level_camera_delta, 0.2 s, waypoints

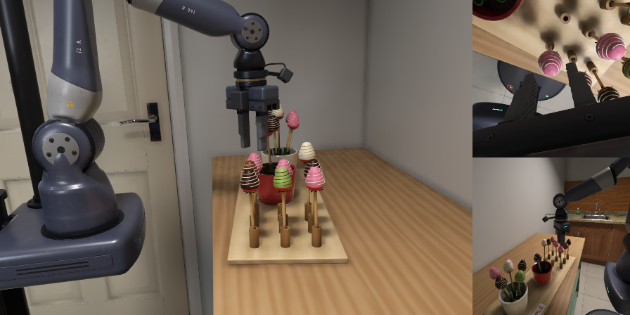R 28 179 778, 0 100 0, 68 0 -73, 38. Base. Camera 371, -1 26 97, 100 5 0

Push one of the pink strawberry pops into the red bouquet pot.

R500531503501500501498 B500500500
